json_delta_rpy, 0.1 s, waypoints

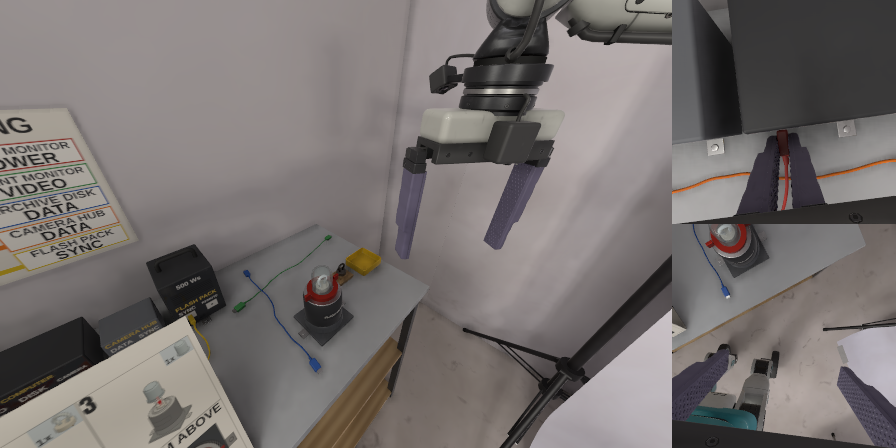R 387 -211 1210, 0 0 -100, 0 -100 0, 128. L 384 639 848, 23 17 -96, 59 -81 0, 12. Base. Camera 159 -13 1392, 85 -13 -51, -16 -99 0

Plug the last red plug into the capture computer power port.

{"right": {"position": {"x": 0.0, "y": -0.3, "z": -0.2}}, "left": {"position": {"x": -0.7, "y": -1.7, "z": 1.2}, "rotation": {"roll": -0.1, "pitch": 0.0, "yaw": -0.1}, "grip": 0.25}, "base": {"forward": -0.5, "left": -0.1, "turn_left": 0.0}}
